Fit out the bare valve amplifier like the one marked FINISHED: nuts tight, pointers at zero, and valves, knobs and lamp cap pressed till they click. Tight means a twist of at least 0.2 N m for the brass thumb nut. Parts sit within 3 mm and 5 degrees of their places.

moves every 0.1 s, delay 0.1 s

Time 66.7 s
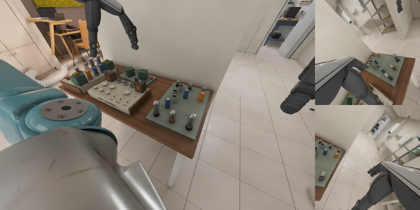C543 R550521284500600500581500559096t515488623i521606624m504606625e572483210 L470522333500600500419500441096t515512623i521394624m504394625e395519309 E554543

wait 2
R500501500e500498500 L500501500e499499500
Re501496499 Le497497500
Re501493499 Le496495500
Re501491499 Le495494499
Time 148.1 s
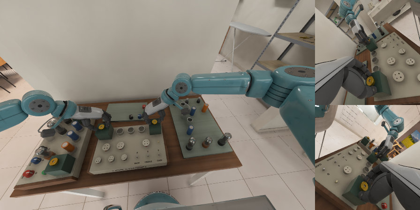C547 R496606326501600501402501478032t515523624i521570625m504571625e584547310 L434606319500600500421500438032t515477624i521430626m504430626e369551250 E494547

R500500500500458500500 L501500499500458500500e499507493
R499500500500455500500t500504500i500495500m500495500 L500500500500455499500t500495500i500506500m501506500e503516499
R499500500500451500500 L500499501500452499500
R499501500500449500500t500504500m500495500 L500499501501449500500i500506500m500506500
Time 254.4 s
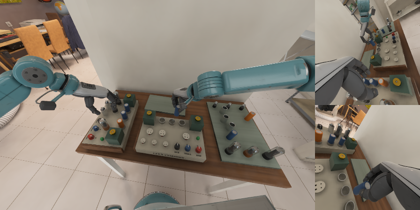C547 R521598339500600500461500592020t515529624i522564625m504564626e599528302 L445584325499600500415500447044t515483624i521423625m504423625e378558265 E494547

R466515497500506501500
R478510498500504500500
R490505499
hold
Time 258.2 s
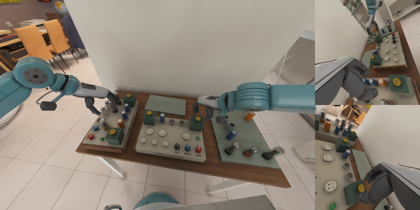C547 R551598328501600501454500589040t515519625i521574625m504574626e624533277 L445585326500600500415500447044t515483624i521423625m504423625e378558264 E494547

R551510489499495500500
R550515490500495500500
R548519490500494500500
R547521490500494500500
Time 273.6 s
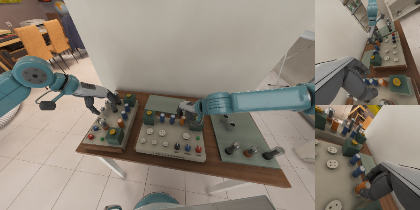C547 R532611334500600502448499585019t516530624i521565625m504565626e612540293 L445584325500600500415500447044t515483624i521423625m504423625e378558265 E494547

Rt500499500i500501500m500501500
R500501500t500499500i500502500m500502500
R500497500t500499500i500503500m500503500
R501491500t500501500i500500499m500499500
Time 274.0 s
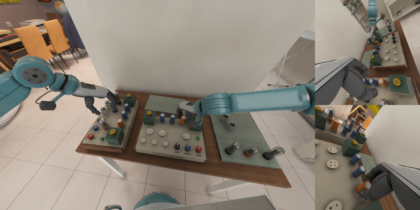C547 R531612334500600501448499585023t516528625i521567625m504566626e611540293 L445584325500600500415500447044t515483624i521423625m504423625e378558265 E494547

R504482503500502500500t500495500i500505500m500505500
R510476507500505500500i500504500e505484494
R519475513500509500500
R528479519500512500500i500501500
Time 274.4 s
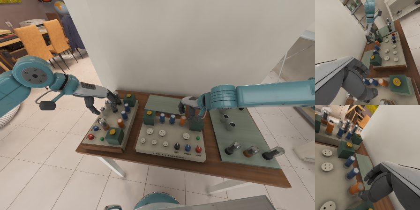C547 R536602337500600502454499589032t516524625i521571625m504571626e614535291 L445584325500600500415500447044t515483624i521423625m504423625e378558265 E494547

R536487523500515500500
R540496526500517500500
R541505527499518500500
R541511527499518500500
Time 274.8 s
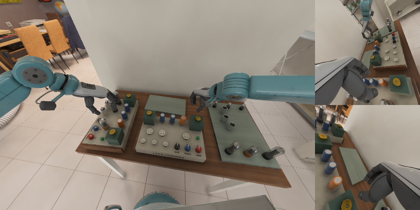C547 R549600346500600501472499596033t516523625i521571625m504572626e618534286 L445584325500600500415500447044t515483624i521423625m504423625e378558265 E494547

R541514527500518500500t499499499e501504498
R541516527501518499500e500503500
R541516527501518499500
R541517527500518500500
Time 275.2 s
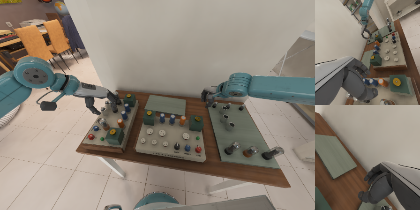C547 R567606357501600501498499600034t515523624i521571625m504572626e619537285 L445585326500600500415500447044t515483624i521423625m504423625e378558265 E494547

R541516527500518500500
R540516526500518500500
R539515526500517500500
R536514524500516499500e489504513
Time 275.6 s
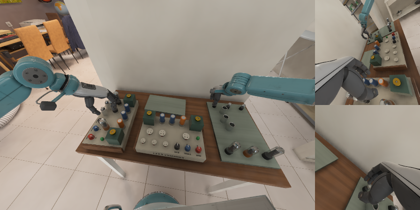C547 R586613370500600499527501596034t515522624i521571625m504572626e617541288 L445584326500600500415500447044t515483624i521423625m504423625e378558265 E494547

R527510519501512499500
R517506512501508500500
R509503505501504500500
R503501502
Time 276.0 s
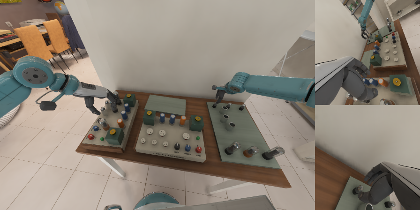C547 R594616375500600500539500592034t515522624i521571625m504572626e614541291 L445584325499600500415500447044t515483624i521423625m504423625e378558265 E494547

hold
hold
hold
R499503500
R499507500
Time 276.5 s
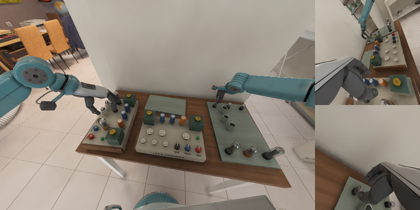C547 R594617376500600500540500592034t515522624i521571625m504572626e614542291 L445584325500600500415500447044t515483624i521423625m504423625e378558265 E494547

R499512500499500500500
R500516499t500502500i500498500m500496499
R500518499t500504500i500495500m500494499
R500517500t500504501
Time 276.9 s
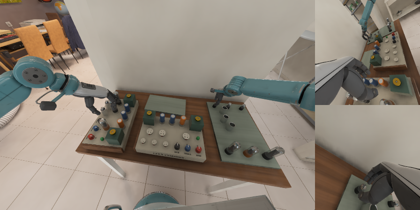C547 R594623375500600499540501592030t515524624i521569625m504569625e612544292 L445584325500600500415500447044t515483624i521423625m504423625e378558265 E494547

R500512500i500495500m500495500
R500508500t500503500i500495500m500496500
Rt500505500i500495500m500496500
Rt500505500i500495500m500495500
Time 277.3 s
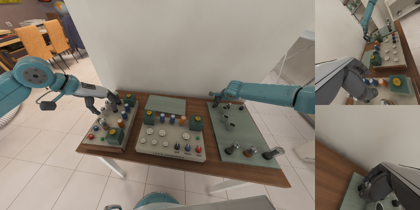C547 R594627375500600499540500592022t515527624i521564625m504564625e612546293 L445584325500600500415500447044t515483624i521423625m504423625e378558265 E494547

Rt500505500i500495500m500496500
Rt500505500i500495500m500496500
Rt500502500i500499500m501500500
R500499500t501508498i499495498m500498499
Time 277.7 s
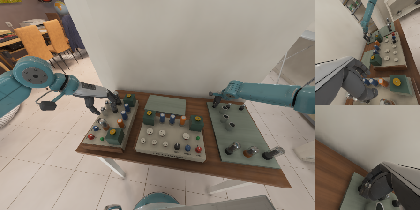C547 R594627376500600500540500592015t515530625i521560626m504560625e612546293 L445584325500600500415500447044t515483624i521423625m504423625e378558265 E494547

R500494500t501515495i499491496m500496498
R500487499t502519493i499488495m500494497
R497480498500497500500
R492476496500494500500t502518494i499488496m501493498e507486494
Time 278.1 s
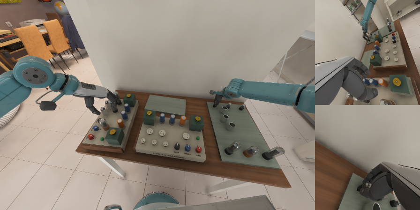C547 R594622375500600500538500592012t515532624i521559625m504560625e613544292 L445584325500600500415500447044t515483624i521423625m504423625e378558265 E494547

R486478493500490500500t501515496i499490497m501494498
R481483489500485500500t501512496i500491497m501495498
R478487487500482500500i500491497
R477488486500481500500t501513496m500495498
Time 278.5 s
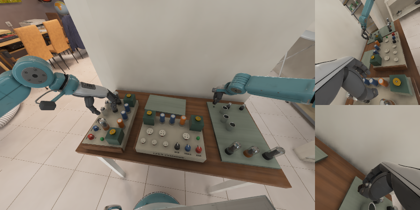C547 R588615372501600500523500597013t515532624i521559625m504560625e616540289 L445584325500600500415500447044t515483624i521423625m504423625e378558265 E494547

R476489486499481500500
R476490487499481501500
R476490487500482501500t501514496
R476490486500482501500
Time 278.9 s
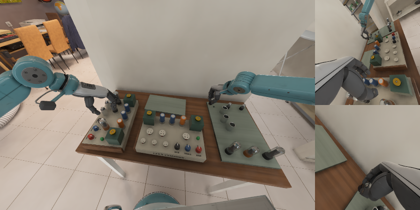C547 R576609365501600500492500600012t515532624i522559625m504560625e619538285 L445584325500600500415500447044t515483624i521423625m504423625e378558265 E494547

R477489486500481500500t502514496m500494498e502494497
R477489487500481500500e501492498
R476490486499481500500
R476490486499481501500
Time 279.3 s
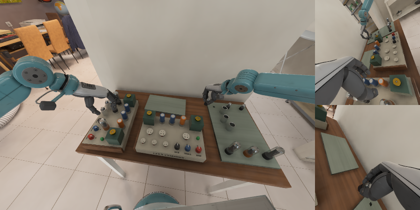C547 R568606360501600500469500595012t515532624i522559625m504560625e620537283 L445584325500600500415500447044t515483624i521423625m504423625e378558265 E494547

R476489486500481501500
R476489486500481500500
R476490486499481500500
R476490486499481500500
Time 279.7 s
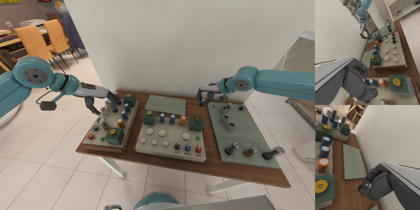C547 R558601354501600500444500583012t515532624i522559625m504559625e620535283 L445584325500600500415500447044t515483624i521423625m504423625e378558265 E494547

R476489487500481500500
R477490487500481500500
R477490486500481501500e494496507
R476491486499481501500e493495508
